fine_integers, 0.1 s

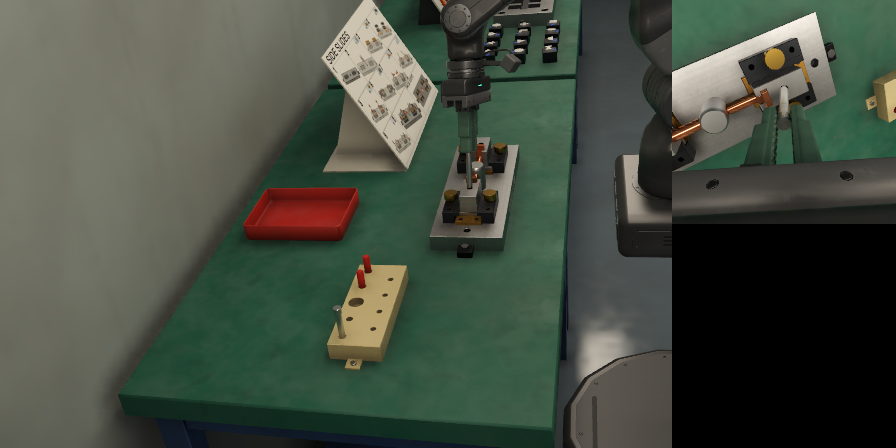R 429 90 154, 0 31 -95, 28 91 30, 12. Base. Camera 226 1449 830, 29 -81 -51, -96 -24 -15
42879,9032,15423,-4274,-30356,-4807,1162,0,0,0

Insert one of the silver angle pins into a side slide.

42859,9111,15083,-4280,-30360,-4824,16,1,3,3
